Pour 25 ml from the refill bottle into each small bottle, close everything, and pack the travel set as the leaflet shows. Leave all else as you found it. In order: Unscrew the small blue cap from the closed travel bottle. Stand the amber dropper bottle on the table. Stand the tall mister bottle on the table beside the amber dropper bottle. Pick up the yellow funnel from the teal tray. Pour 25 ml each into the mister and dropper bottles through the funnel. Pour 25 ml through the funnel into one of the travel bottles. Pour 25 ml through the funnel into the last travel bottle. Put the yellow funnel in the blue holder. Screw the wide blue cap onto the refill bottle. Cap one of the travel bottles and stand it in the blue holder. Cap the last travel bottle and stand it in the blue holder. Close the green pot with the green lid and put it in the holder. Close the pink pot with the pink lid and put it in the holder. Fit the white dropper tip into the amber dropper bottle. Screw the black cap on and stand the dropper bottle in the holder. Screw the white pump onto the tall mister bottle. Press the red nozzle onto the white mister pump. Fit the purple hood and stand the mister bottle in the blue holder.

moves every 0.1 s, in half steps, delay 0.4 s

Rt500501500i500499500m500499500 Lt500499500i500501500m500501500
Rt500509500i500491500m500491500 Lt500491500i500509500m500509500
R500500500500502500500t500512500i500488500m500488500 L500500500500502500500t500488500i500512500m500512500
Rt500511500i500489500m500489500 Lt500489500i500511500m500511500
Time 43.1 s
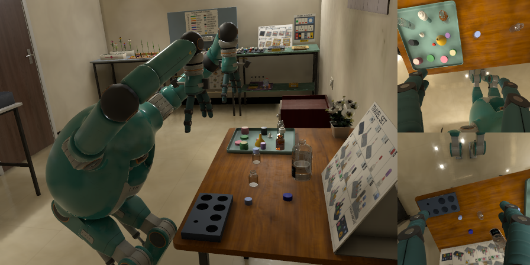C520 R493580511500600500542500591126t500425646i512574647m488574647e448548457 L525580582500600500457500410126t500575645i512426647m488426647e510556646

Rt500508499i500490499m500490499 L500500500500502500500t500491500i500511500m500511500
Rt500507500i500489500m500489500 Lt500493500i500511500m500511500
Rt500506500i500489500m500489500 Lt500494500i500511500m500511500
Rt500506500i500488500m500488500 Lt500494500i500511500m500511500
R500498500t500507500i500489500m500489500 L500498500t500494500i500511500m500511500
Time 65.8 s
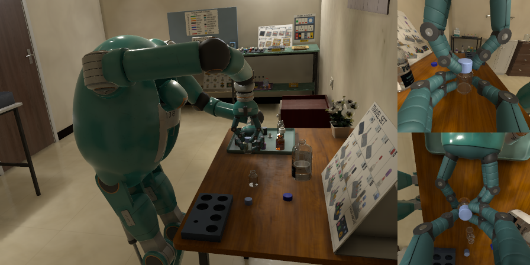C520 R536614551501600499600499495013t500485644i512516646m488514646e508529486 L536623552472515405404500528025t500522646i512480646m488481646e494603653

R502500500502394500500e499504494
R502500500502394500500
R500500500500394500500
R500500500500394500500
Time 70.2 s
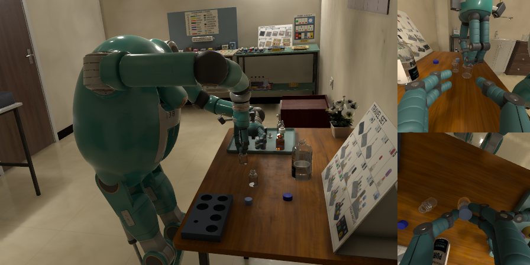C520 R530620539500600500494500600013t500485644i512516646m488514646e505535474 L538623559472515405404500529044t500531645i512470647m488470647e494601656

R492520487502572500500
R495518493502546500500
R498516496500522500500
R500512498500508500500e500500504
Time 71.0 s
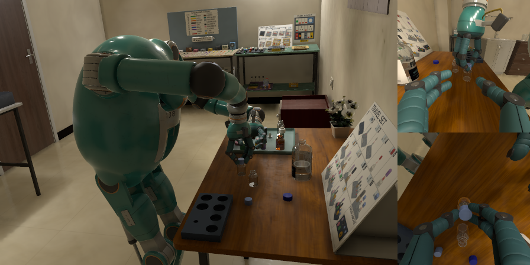C520 R527628533501600501588498548013t500485644i512516646m488514646e502541468 L538623559472515405404500529044t500531645i512470647m488470647e494601656

hold
hold
R500506500
R500510500500494500500
R500510500500456500500
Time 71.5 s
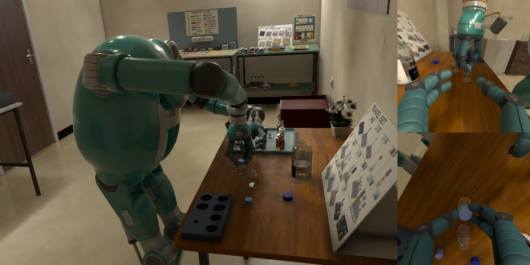C520 R527629533501600501588498547013t500485644i512516646m488514646e502541468 L538623559472515405404500529044t500531645i512470647m488470647e494601656

R500508500500416500500
R500508498500396500500
R500508498500392500500e503494506
R500508500498392500500e505492507
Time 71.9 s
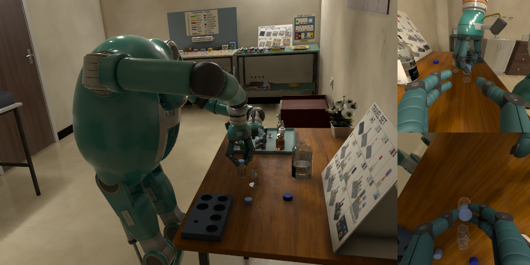C520 R527629533502600501585498552013t500485644i512516646m488514646e502541468 L538623559472515405404500529044t500531645i512470647m488470647e494601656

R500508500498394500500e505496507
R500508500500394502500e503500506
R500508500500392502500e501500506
R500508500500392500500e503500508
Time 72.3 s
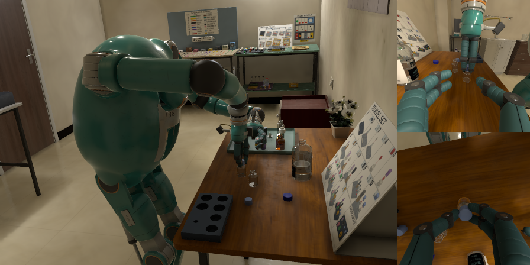C520 R528629533501600502535498593013t500485644i512516646m488514646e502540468 L538623559472515405404500529044t500531645i512470647m488470647e494601656

R498508500500392500500e503500508
R498508500498392500500e503500508
R498508500498392500500e503500508
R500508498500392500500e503500506
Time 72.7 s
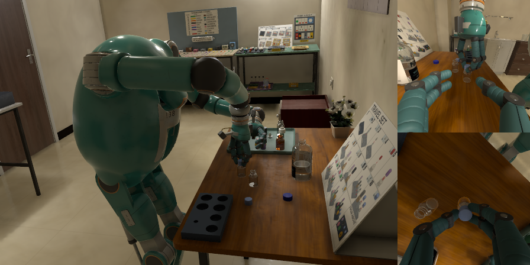C520 R528629534500600502449498586013t500485644i512515646m488514645e503538469 L538623559472515405404500529044t500531645i512470647m488470647e494601656

R500508498500392500500e503500506
R498508500500394500500e503502508
R498508500500394500500e503502508
R498506498500392500500e503500506
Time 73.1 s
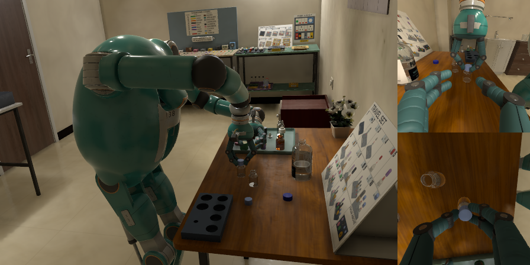C520 R528629534499600501403498523013t500485644i512516646m488514645e504537471 L538623559472515405404500529044t500531645i512470647m488470647e494601656

R498506498500398500500
R500500498498436500500
R500494498
R500486500500496500500
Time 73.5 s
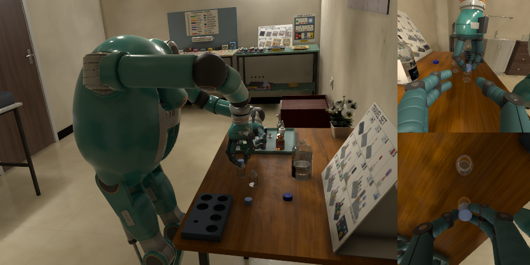C520 R528629534499600500410499456013t500485644i512516646m488514645e504536472 L538623559472515405404500529044t500531645i512470647m488470647e494601656

R500478500
R500476500
R500478500
R502486500
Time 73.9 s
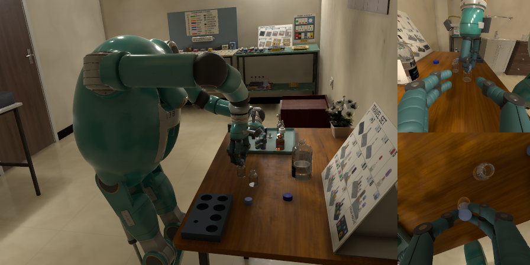C520 R528628534499600498441498419013t500485644i512516646m488514646e504536472 L538623559472515405404500529044t500531645i512470647m488470647e494601656

hold
hold
hold
R498500496500512500500
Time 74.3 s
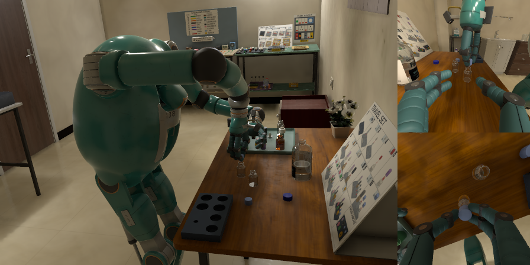C520 R528623534499600499441498419013t500485644i512516646m488514646e504533471 L538623559472515405404500529044t500531645i512470647m488470647e494601656

R495500491500530500500
R492500483500554500500e492492483
R487502475500574500500e489490479
R487506471500586498500
R484514470500592498500
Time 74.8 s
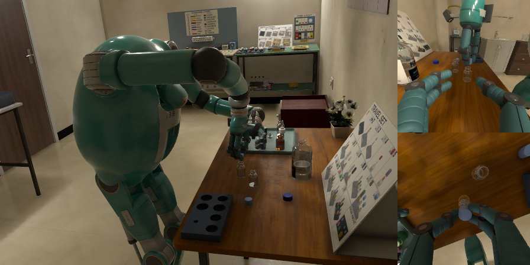C520 R528623534499600499439498421013t500485644i512516646m488514646e504532471 L538623559472515405404500529044t500531645i512470647m488470647e494601656

R486522469500594500500
R484528470500594500500e489516473
R484534470500594500500e489518475
R484538470500594500500e487524475
